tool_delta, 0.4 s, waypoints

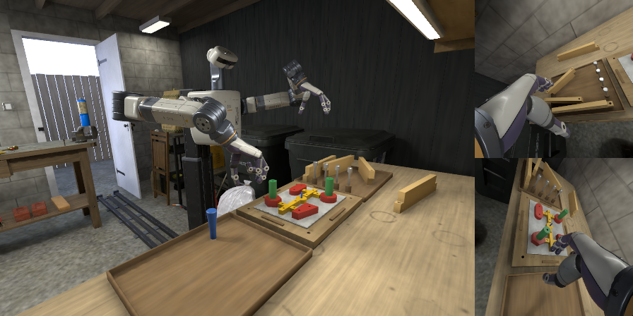R 24 237 668, 1 100 -1, 96 -1 29, 51, tips 15 13 125, 23 79 125, 7 80 125, -10 41 65, -21 40 59. L 352 70 1112, 0 100 0, -90 0 44, 96, tips 15 12 123, 21 -106 124, 4 -106 125, -13 -107 122, -28 -104 102. Base. Camera 384, -1 24 97, 100 4 0

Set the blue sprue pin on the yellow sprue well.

R452374531501502533501t500500500i500500501m500500500r500499500l500499501 L500500500 B500500500
